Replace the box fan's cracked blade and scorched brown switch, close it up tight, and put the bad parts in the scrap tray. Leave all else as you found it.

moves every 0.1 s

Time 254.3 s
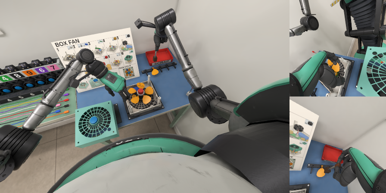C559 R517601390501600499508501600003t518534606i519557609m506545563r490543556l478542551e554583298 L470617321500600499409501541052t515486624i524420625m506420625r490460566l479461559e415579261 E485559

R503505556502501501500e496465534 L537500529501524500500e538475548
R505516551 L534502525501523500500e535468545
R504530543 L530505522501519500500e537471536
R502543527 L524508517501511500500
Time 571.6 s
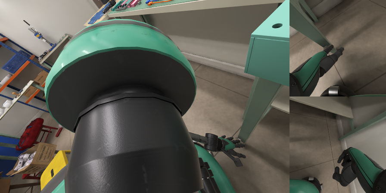C545 R546631189467594493593532484005t518532606i518561608m507544574r490540566l479539560e471587145 L511701273479590463422462451049t569412586i535354593m505343598r477352594l451377583e443590297 E580549

L504485504499499495500m501491483
L504488504500500496500m501491483
Lm501491483
L505496503501500497500m501491483
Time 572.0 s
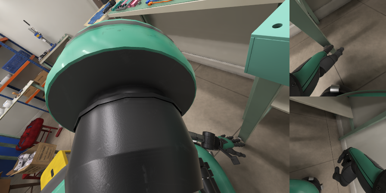C545 R546631189467594493593532484005t518532606i518561608m507544574r490540566l479539560e471587145 L511697273482590461421463451049t569412586i535354593m506343598r477352594l451377583e440588299 E580549

Lm501491483
Lm501491483
Lm501491483
Lm501491483
Lm501491483
Lm501491483
Ri500500501 Lm501491483
Rt500497505i499505507 Lm501491483
Rt500485514i497518515 Lm501491483
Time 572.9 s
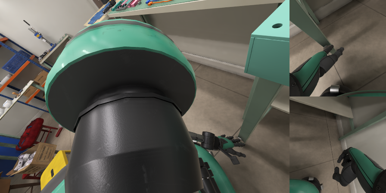C545 R546631189467594493593532484009t518530610i517565613m507544574r490540566l479539560e471587145 L511697273483590461421464451049t569412586i535354593m506343598r477352594l451377583e440587298 E580549

Rt499469517i497533515 Lm501491483
Rt501464511i499533508 Lm501491483
Rt499472503i500524500 Lm501491483
Rt498486499 Lm501491483
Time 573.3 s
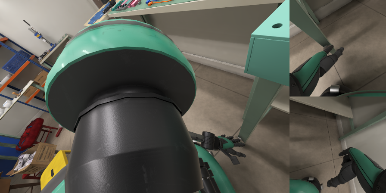C545 R546631189467594493593532484068t517491624i515604624m507544574r490540566l479539560e471587145 L511697273483590461421464451049t569412586i535354593m506343598r477352594l451377583e440587298 E580549

Rt497494499 Lm501491483
Lm501491483
R500500501501500500500t499506501i500497501 Lm501491483
R501502508504498500500t500513502i500492502 L504496503m501491483
R501504517509497500500t500514501i500489501 L504494503500500497500m501491483
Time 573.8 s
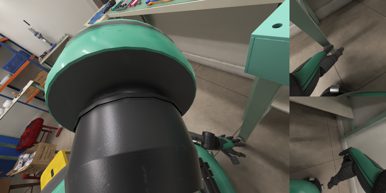C545 R546632190467594495594532485065t515493624i515602625m507544574r490540566l479539560e471588146 L511697273483590461421464451049t569412586i535354593m506343598r477352594l451377583e440587298 E580549

R502506524513496500500i500487500 L504491503500500496500m501492483
R503507528516495500500t500505500i500489500 L503489503500500496500
R503507530517494500500i500488500 L503487503499500495500
R503508531517494501500t500502498i500487500 L503484503499500494500m501492484
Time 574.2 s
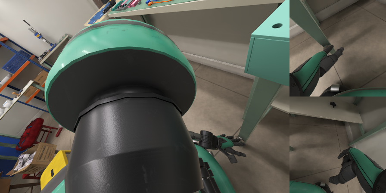C545 R547635203466593513594534500046t515504625i515586625m507544574r490540566l479539560e471588148 L511694273486590459420465451049t569412586i535354593m506343597r477352594l451377583e437585300 E580549

R503508532517494501500t500508499i500489500 L503482503499500494500m501492484
R503508531517495500500t500511500i500495500 L503481503498499494500m502492484
R503508531518495500500t500511500i500497500 L503479504497499494500m502492484
R503509531518494500500t500501500i500497500 L503477504497500493500m501492484
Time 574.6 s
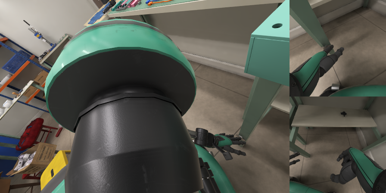C545 R548638217463587533593534516030t515514624i515576625m507544574r490540566l479539560e472590150 L511687273492589455418468452049t569412586i535354593m506343597r477352594l451377583e433581303 E580549

R504509531517494500500t501504500i501491499m500500498r500500498l500501498 L503475503496500493500m501492484
R504509531517495500500t500502500i500499500m500500501r501500500l500501500 L503475503496499493500m501492483e491485514
R504509532517495501500t500504500i500502500m500500501r500500501l500500501 L503475504496499493500m501492484e491485513
R504509532517495501500r500500501 L503474503496500493500m501492483
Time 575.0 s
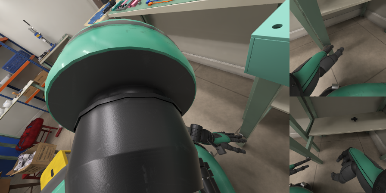C545 R550642231459576550590528532026t515517624i515572625m507544574r490540566l478539559e477593152 L511678273499586449417471453049t569412586i535354593m505343597r477352594l451377583e429575308 E580549

R504510531518495500500t500502500 L503474503496500493500m502492483
R504510531518495500500 L504475503496499493500m502492484
R504510531517494500500 L503476503497499493500m502492484
R504510532517494500500 L504476503497499493500m502492483
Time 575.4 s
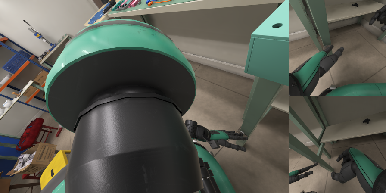C545 R551646246453561564587519546025t515519624i515574625m507544574r490540566l478539560e485596156 L511668272506582443415474454049t569412586i535354593m505343597r477352594l451377583e425569311 E580549

R504510532517495500500e527507510 L504477503497499494500m502492483
R504510532517495500500e532506508 L504478503497500494500m503492483
R503512530516495500500e533505512 L504480503497500494500
R501512530515495500500e530504518 L504482503498500494500
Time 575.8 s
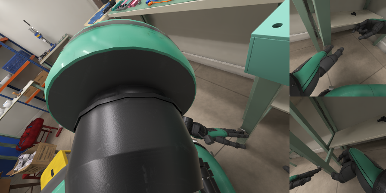C545 R552649260447543573582507556025t515519624i515574625m507544574r490540566l478539560e498599161 L511660272511578438414477455049t569412586i535354593m505343598r477352594l451377583e423564314 E580549

R497510529511496500500e524502518 L504485503498499495500
R494510526507498500500e514502518 L504487503m504491483
R490510522e504501517 L504490503500500497500m504491483
R488509519 L504492503m504491483
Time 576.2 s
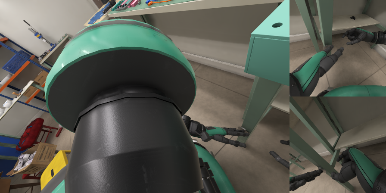C545 R549653272444534575580500560025t515519624i515574625m507544574r490540566l478539560e504599169 L511655272514576436414477455049t569412586i535354593m505343598r477352594l451377583e421561315 E580549

R492504512 Lm504491483
Lm504491483
hold
hold
hold
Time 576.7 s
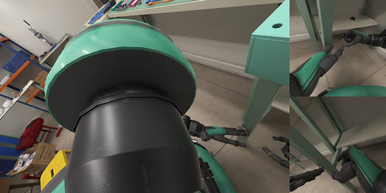C545 R547655275444534575580500560025t515519624i515574625m507544574r490540566l478539560e504600171 L511655272514576436414478455049t569412586i535354593m506343598r477352594l451377583e421560316 E580549

L504497501
L504498500
L505498499
L506499498
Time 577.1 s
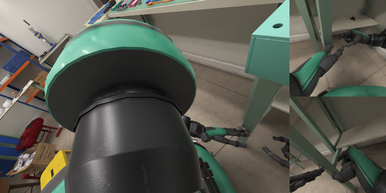C545 R547655275444534575580500560025t515519624i515574625m507544574r490540566l478539560e504600171 L511655272515576436414478454049t569412586i535354593m505342597r477352594l451377583e421561315 E580549

L507499497m505492484
L507499498m505492484
L507498498
L507498498
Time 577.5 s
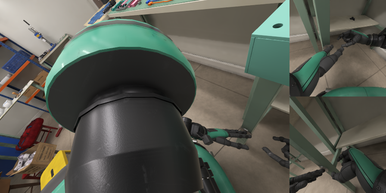C545 R547655275444534575580500560025t515519624i515574625m507544574r490540566l478539560e504600171 L512655270515576437414478454049t569412586i535354593m506342596r477352594l451377583e421563312 E580549

L507498499
L506498500
Lm504493485
hold
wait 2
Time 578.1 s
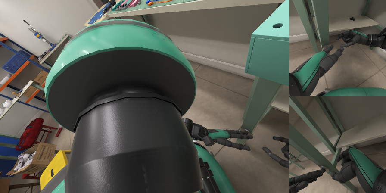C545 R547655275444534575580500560025t515519624i515574625m507544574r490540566l478539560e504600171 L513656269515576437414479453049t569412586i535354593m506342596r477352594l451377583e421563311 E580549

hold
R499501502501500501500t500505500i500496500 L505498501
R497502504 L505498500
R495502506502500501500t500505500i500496500
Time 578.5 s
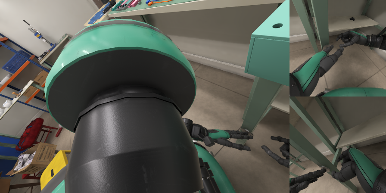C545 R546655276443533576580500560019t515523624i515571625m507544574r490540566l478539560e504600172 L513656269515576437414479453049t569412586i535354593m506341595r477352594l451377583e421563311 E580549

R494502507502500502500l501500499 L505498500m504493485
R494503507502500502500t500506499i500494499m500500498r500500498l501500498 L505498500m504493485
R495503506502500502500t500501500i500499500m499500500r499500500l501500500e502500505 L505498500m504493485
R496502505502500501500t500504499i500496499m500500499r500500499l500500499e504500502 L505497500m504493485
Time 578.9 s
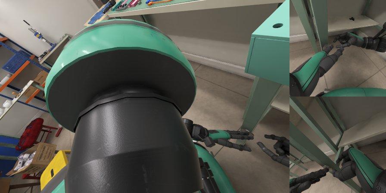C545 R543656279442529577580500560013t515527624i515567625m506544573r490540565l479539559e504600175 L513656268515576437414479453050t569412586i535354593m506341595r477352594l451377583e421564311 E580549

R497501504502500501500t500498501i500501501m500500501r500500501l500500501e504500500
Rt500498500
R500501500 L504498501
Lm504493486
Lm504493486
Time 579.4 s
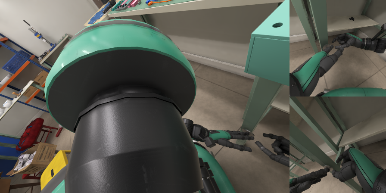C545 R543656279442527577580500560015t515525624i515568626m506544574r490540566l479539560e505600176 L513655268515576437414479454050t569412586i535354593m506341595r477352594l451377583e421564311 E580549

hold
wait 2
Re503499496
Re510499491
Re515498487
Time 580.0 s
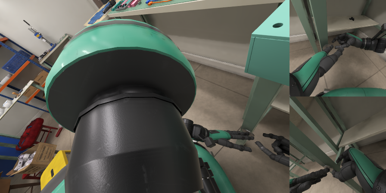C545 R543656279442527577580500560015t515525624i515568626m506544574r490540566l479539560e507599174 L513655268515576437414479454050t569412586i535354593m505341595r477352594l451377583e421564311 E580549

Re516498488
R501499500e516497489
R500500501i500498499e513497492
R497501503t500505499i500494498m500500499r500500499l500500499e505499498
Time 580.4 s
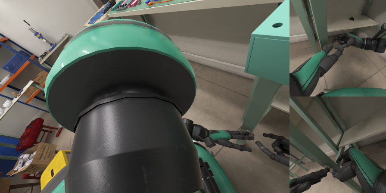C545 R542656280442527577580500560015t515526624i516567625m506544574r490540566l479539560e513598170 L513655268515576437414479454050t569412586i535354593m506341595r477352594l451377583e421564311 E580549

R495501505t500501500i500498500m500500501r500501500l501500500e499500502 L505498500
R494501506t500501500m500500501r500501500l501500500e497500503
R494501506t500504499i500496499m500500499r500500498l500500499e497500504
R494501506t500500501i499500500m499500500r500499500l499500500e496500504
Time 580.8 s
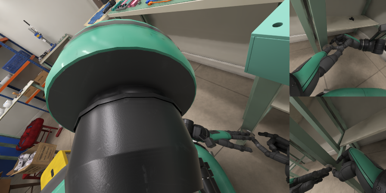C545 R540657282442527577580500560009t515529623i516563625m506543574r490540565l479539559e513599171 L513655268515576437414479454050t569412586i535354593m506341595r477352594l451377583e421564310 E580549

R494500505t500500501i500499500e497500503
R495501504499500500500t500504499i501495499m500500498r500500499l500500499
R497500503t499500500i500501500m501500500r500500501l501500500
R499500502m500500501
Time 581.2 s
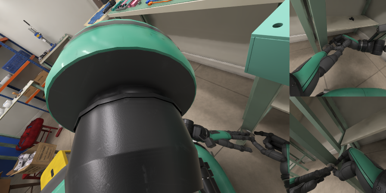C545 R538657284442528577580500560008t515530624i516563625m507543573r490540566l479539559e512599172 L513655268515576437414479454050t569412586i535354593m506341595r477352594l451377583e421564310 E580549

Rt500497501i499504501r500500501
hold
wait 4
R499500501t500506500i500495500
R498500502
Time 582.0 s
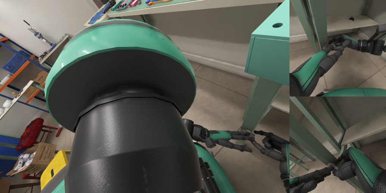C545 R538657284442528577580500560007t515531625i515563626m506543574r490540566l479539559e512599172 L513655268515576437414479454050t569412586i535354593m506341595r477352594l451377583e421564310 E580549

Rt500506500i501495500
Rt500505500i501495500
Rt500505500i501494500 Lm505493486
Rt500505500i501494500
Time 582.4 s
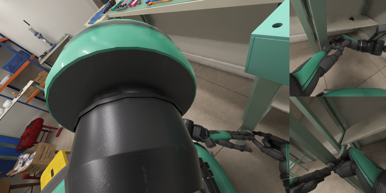C545 R538657284442528577580500560000t515537625i516558626m506543574r490540566l479539559e512599172 L513655268515576437414479454050t569412586i535354593m506341595r477352594l451377583e421564310 E580549

Rt500502500i501494500
Rt500502499i501494499
Rt500507497i501493497m500500499r500500499
Rt501514495i502488495m500500497r500500497l500500498
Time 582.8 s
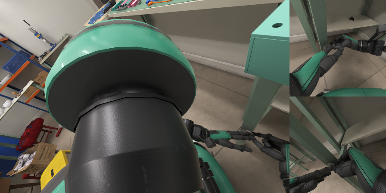C545 R538657284442528577580500560000t515538624i517553625m506543574r490540566l479539559e512599172 L513655268515576437414479454050t569412586i535354593m506341594r477352594l451377583e421564310 E580549

Rt502520492i503483491
Rt502520492i503482492m500500497r500500497l501500497
Rm500500497r500500497 Lm504493486
Rt502517494i503485494m500500497r500500497l501501498
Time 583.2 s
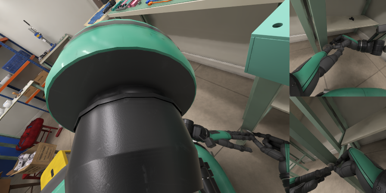C545 R538657284442528577580500560000t515539624i517552625m506544570r490540562l479539556e512599172 L513655268515576437414479454050t569412586i535354593m506341594r477352594l451377583e421564310 E580549

Rt502519492i503483492m500500497r500500497l500500498
Rm500500497r500500497l500500498 L504497501
Rm501500497l500500498
Rm501500497r500501498l500501498 Lm503493486
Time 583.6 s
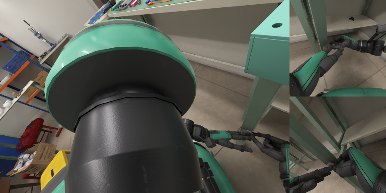C545 R538657284442528577580501560000t516539624i520552625m506544566r491540559l479540553e512599172 L513655268515576437414479454050t569412586i535354593m506341594r477352594l451377583e421564311 E580549

hold
Rm500501498l500501499 L503498502
Rr499501499l500501499 L501498503
L499498502
R500498501 L498498501
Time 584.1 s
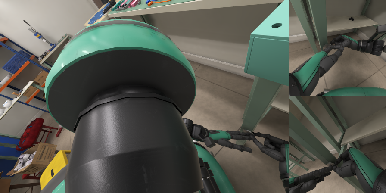C545 R538657284442528577580501560000t517539624i520552625m507545563r490541557l478541552e512599172 L513655268515576436414479454050t569412586i535354593m507340594r477352594l451377583e421564311 E580549

Rt501520492m500501499r500501499l500501499 L496498500m502494487
L495497499
R499500500 L492497499m500495490
R499500499 L490496499m499496491
